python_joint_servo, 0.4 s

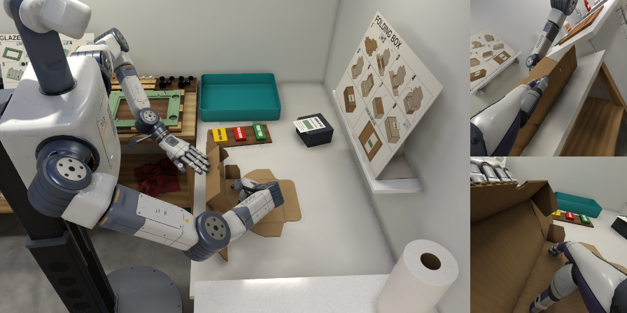R joints 53 6 -82 51 112 -58 -51, 466 92 817, -46 12 -88, 13 99 7, 96, tips 16 -14 122, 24 106 124, 7 107 125, -10 40 66, -22 39 60. L joints 1 77 -65 135 -43 -24 86, 298 176 895, 27 -23 -93, -69 63 -36, 29, tips 56 -104 74, 27 -144 97, 4 -152 105, -18 -145 98, -39 -121 88. Torso joints 795. Base. Camera 328 -779 1854, 11 72 -68, 99 -15 1
right.servo_j([0.924, 0.111, -1.429, 0.882, 1.947, -1.020, -0.894])
right.gripper.move(0.096)
right.move_thumb(0.016, -0.014, 0.122)
right.move_index(0.024, 0.106, 0.124)
right.move_middle(0.007, 0.107, 0.125)
right.move_ring(-0.010, 0.040, 0.066)
right.move_little(-0.022, 0.039, 0.060)
left.servo_j([0.021, 1.351, -1.131, 2.356, -0.747, -0.423, 1.494])
left.gripper.move(0.029)
left.move_thumb(0.056, -0.104, 0.074)
left.move_index(0.027, -0.144, 0.097)
left.move_middle(0.004, -0.152, 0.105)
left.move_ring(-0.018, -0.145, 0.098)
left.move_little(-0.039, -0.121, 0.088)
torso.move(0.795)
base.move(0.000, 0.000, 0.000)

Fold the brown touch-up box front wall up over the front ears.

right.servo_j([0.911, 0.095, -1.427, 0.840, 1.950, -1.026, -0.927])
right.gripper.move(0.090)
right.move_thumb(0.006, -0.002, 0.124)
right.move_middle(0.003, 0.104, 0.126)
right.move_ring(-0.010, 0.040, 0.067)
right.move_little(-0.021, 0.039, 0.060)
left.servo_j([0.528, 1.339, -1.392, 2.210, -0.116, -0.155, 1.021])
left.gripper.move(0.028)
left.move_thumb(0.057, -0.104, 0.075)
left.move_index(0.026, -0.143, 0.096)
left.move_middle(0.004, -0.154, 0.101)
left.move_ring(-0.019, -0.146, 0.094)
left.move_little(-0.039, -0.120, 0.088)
torso.move(0.794)
